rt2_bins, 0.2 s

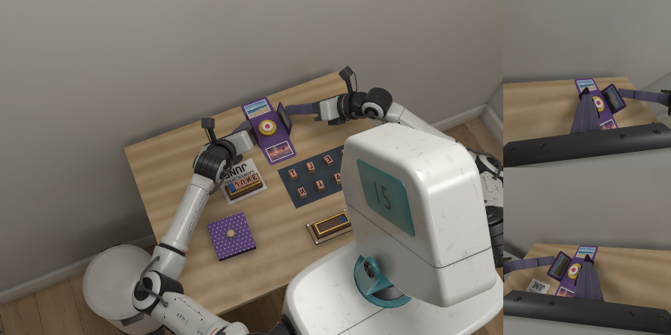R 616 -162 58, 63 51 -59, 18 -83 -52, 0. L 627 -29 60, 53 -62 -58, -33 -78 53, 0. Base. Camera -31 285 1283, 40 -20 -90, -47 -88 -1

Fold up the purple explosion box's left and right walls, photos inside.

0 129 137 126 129 128 128 255 127 119 125 128 128 128 255 128 128 128
